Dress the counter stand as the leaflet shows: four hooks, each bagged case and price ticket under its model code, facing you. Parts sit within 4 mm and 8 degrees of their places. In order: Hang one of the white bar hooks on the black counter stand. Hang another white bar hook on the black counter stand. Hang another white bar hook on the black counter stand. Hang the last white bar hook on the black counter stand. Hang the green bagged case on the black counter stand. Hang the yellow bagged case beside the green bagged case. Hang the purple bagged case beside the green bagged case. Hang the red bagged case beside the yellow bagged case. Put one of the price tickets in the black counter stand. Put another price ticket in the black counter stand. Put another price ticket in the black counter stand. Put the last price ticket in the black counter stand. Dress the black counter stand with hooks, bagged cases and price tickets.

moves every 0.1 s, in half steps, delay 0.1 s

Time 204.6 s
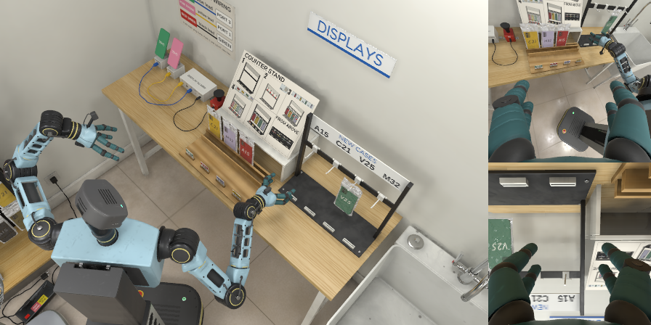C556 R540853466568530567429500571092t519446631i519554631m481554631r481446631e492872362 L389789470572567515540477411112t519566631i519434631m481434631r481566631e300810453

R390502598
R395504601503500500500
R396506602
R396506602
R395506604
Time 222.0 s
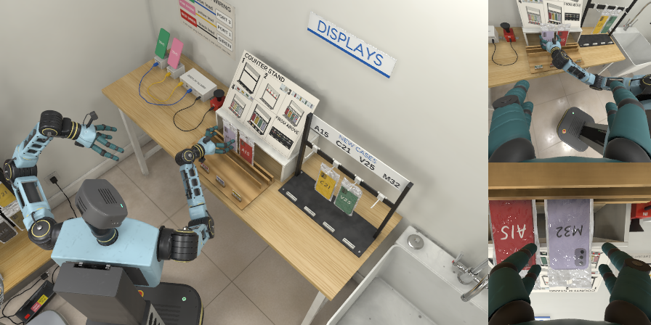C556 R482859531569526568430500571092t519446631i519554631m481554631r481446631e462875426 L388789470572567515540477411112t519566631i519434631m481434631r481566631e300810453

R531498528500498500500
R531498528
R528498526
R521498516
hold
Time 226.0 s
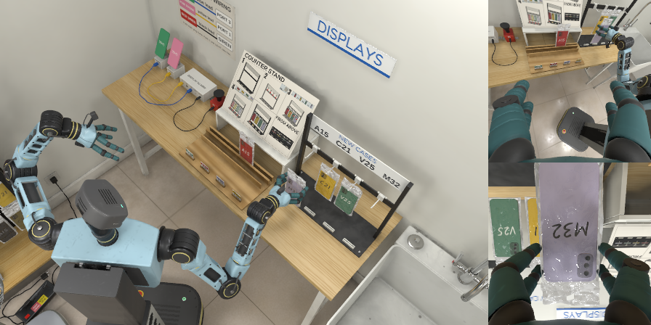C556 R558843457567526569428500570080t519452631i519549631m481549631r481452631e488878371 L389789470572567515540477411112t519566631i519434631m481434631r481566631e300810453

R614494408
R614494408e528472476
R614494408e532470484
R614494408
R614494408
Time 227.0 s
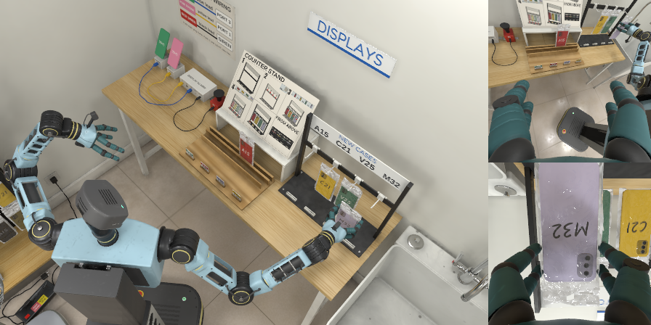C556 R604841421567525569428500570080t519452631i519549631m481549631r481452631e503863363 L389789470572567515540477411112t519566631i519434631m481434631r481566631e300810453

R555498506
R530498513
R516498512
hold
hold
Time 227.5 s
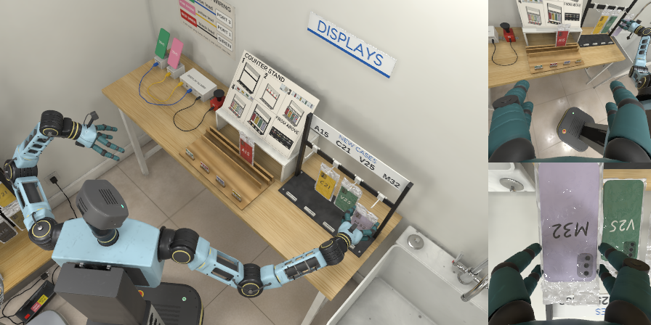C556 R617841421568525569429500570080t519452631i519549631m481549631r481452631e510856368 L389789470572567515540477411112t519566631i519434631m481434631r481566631e300810453

R498498499500502500500
hold
hold
hold
hold
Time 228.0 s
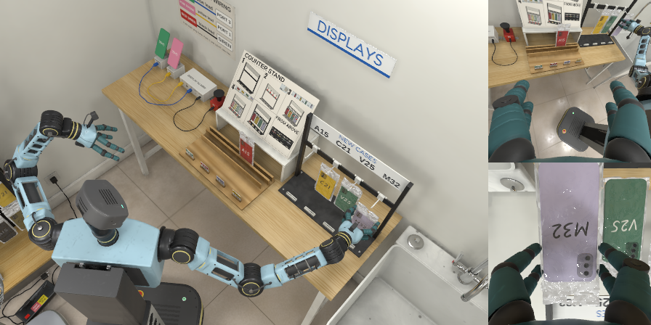C556 R617841421568526568429500571080t519452631i519549631m481549631r481452631e510855368 L389789470572567515540477411112t519566631i519434631m481434631r481566631e300810453

hold
R498498499
hold
hold
hold
hold
hold
R494496498
hold
R494496498
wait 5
R505498504
R511498508500498500500
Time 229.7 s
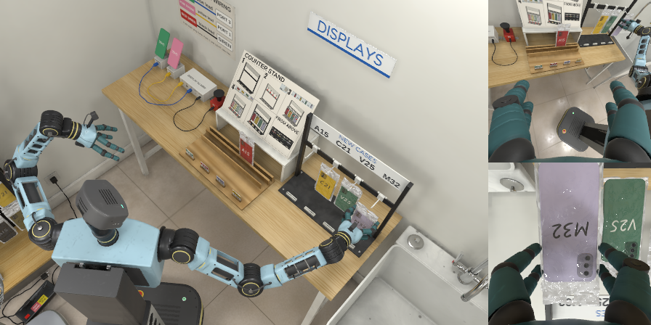C556 R617841421568526568429500571080t519452631i519549631m481549631r481452631e510856368 L389789470572567515540477411112t519566631i519434631m481434631r481566631e300810453

R518498516
R518500519
R518504519
R517506518
R518506519
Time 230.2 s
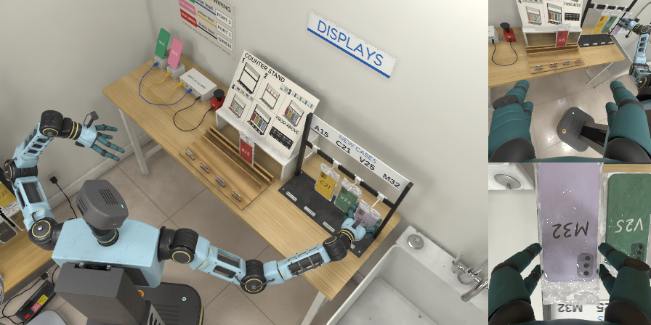C556 R620841425568526569429500570080t519452631i519549631m481549631r481452631e513852370 L389789470572567515540477411112t519566631i519434631m481434631r481566631e300810453

R522506521
R522504524
R520504520
R512502514
hold
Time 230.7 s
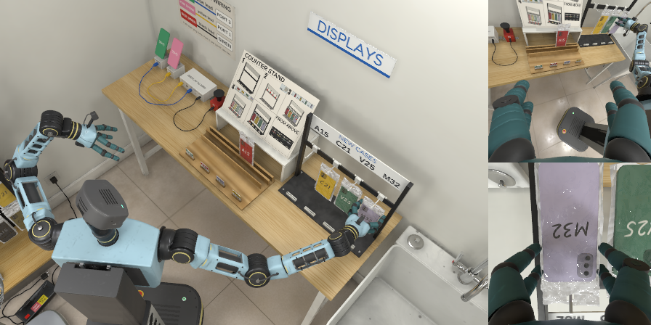C556 R625843429568526569429500570080t519452631i519549631m481549631r481452631e516848375 L389789470572567515540477411112t519566631i519434631m481434631r481566631e300810453

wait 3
Rt500510500i500485500m500486500r500513500
Rt500503500i500495500m500495500r500504500
Rt500499500i500501500m500501500r500499500
Rt500497500i500503500m500503500r500497500
Rt500497500i500503500m500503500r500497500
hold
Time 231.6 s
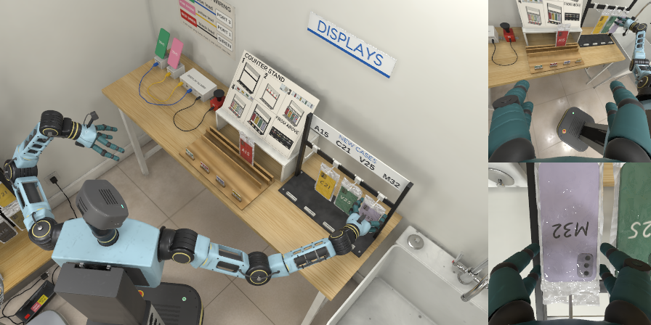C556 R626843430568526569429500570086t519449631i519552631m481552631r481450631e516847375 L389789470572567515540477411112t519566631i519434631m481434631r481566631e300810453

Rt500498500i500501500m500501500
Rr500499500
R497500498r500499500
R493516492
R487534488
R475548474
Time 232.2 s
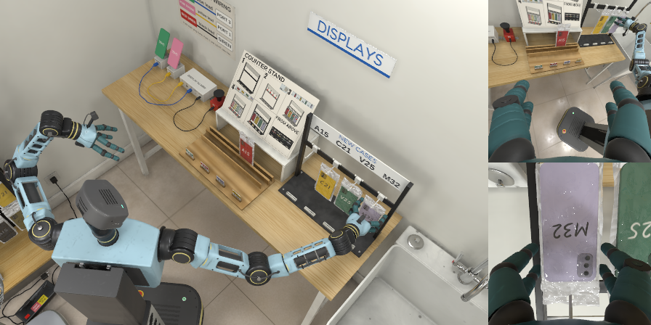C556 R626844430568526569429500570089t519448631i519553631m481552631r481448631e516848375 L389789470572567515540477411112t519566631i519434631m481434631r481566631e300810453

R458548459
R437534441
R416518432t500498500i500502500m500502500r500497500
R394506451500500500500
R380502483499500502500
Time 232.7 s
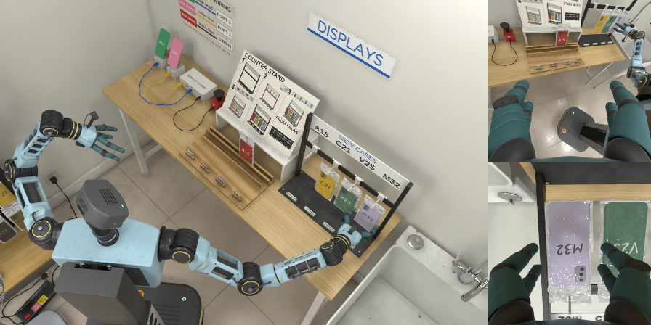C556 R615852421568526568429500571091t519447631i519553631m481553631r481447631e504862366 L389789470572567515540477411112t519566631i519434631m481434631r481566631e300810453

R375500527
R375498557499498502500
R377498578
R378498584499498502500
R377496585
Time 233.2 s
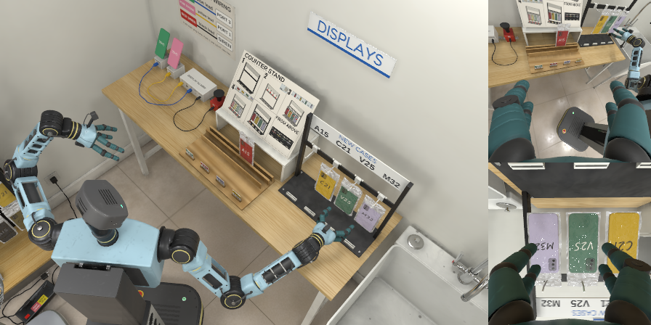C556 R593853426569527568430500571092t519446631i519554631m481554631r481446631e493871361 L389789470572567515540477411112t519566631i519434631m481434631r481566631e300810453

R378496584499498502500e454536521
R378496584e456536529
R378496584e457534535
R377496585500498503500e460530537
R378496584e463528543
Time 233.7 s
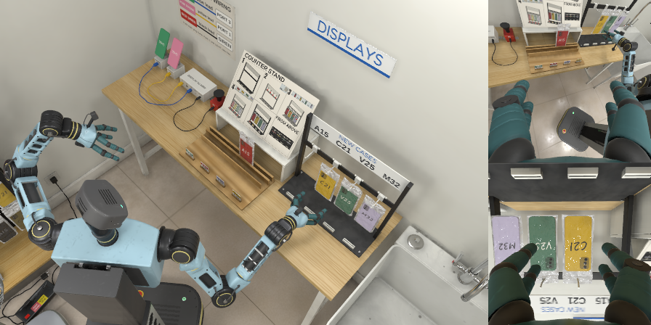C556 R567853445568529567430501571092t519446631i519554631m481554631r481445631e481880367 L389789470572567515540477411112t519566631i519434631m481434631r481566631e300810453

R380496585499498502500e465526547
R380496585499498502500
R381498586
R383500587
R388502591
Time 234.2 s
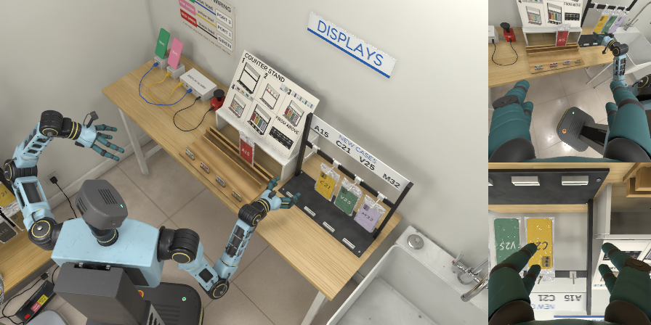C556 R545853461568530567430500571092t519446631i519554631m481554631r481445631e475885375 L389789470572567515540477411112t519566631i519434631m481434631r481566631e300810453

R390506595
R394508598503498500500e458510573
R396510602504498498500
R400512605
R401512606502498497500
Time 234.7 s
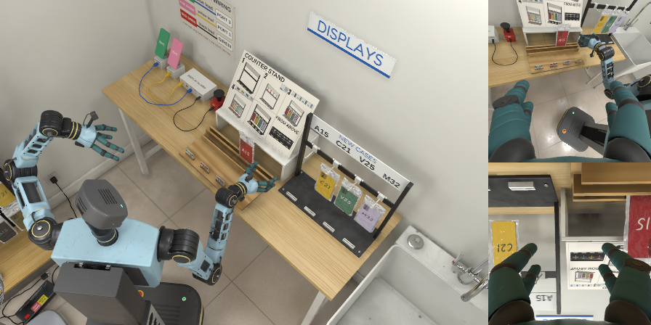C556 R522855483568529567430500571092t519446631i519554631m481554631r481445631e466887392 L389789470572567515540477411112t519566631i519434631m481434631r481566631e300810453

R402514604502498497500
R404514603502498497500
R413512597504498498500
R430508587504498498500
R459506565
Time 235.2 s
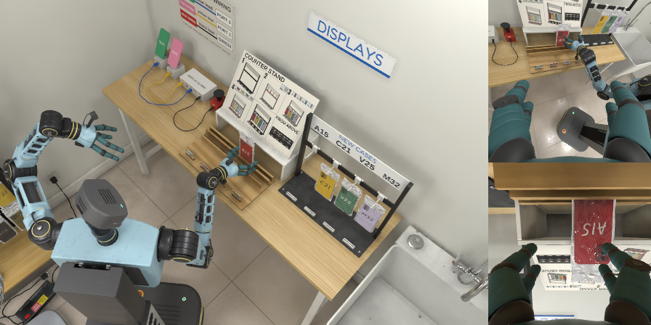C556 R504857503569527568430500571092t519446631i519554631m481554631r481445631e459886403 L388789470572567515540477411112t519566631i519434631m481434631r481566631e300810453

R485504541
hold
R504500505
hold
hold
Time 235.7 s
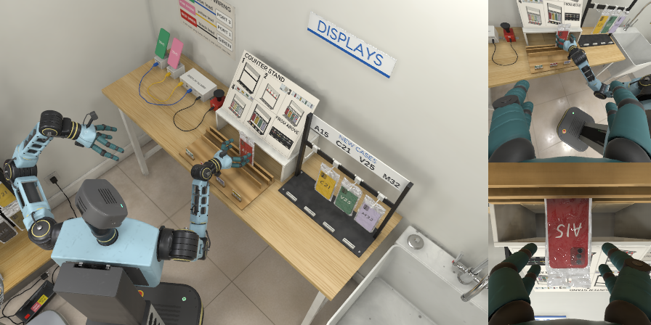C556 R499858512568526568429500571092t519446631i519554631m481554631r481445631e457884409 L388789470572567515540477411112t519566631i519434631m481434631r481566631e300810453

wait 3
R504500498
hold
hold
R502500497
hold
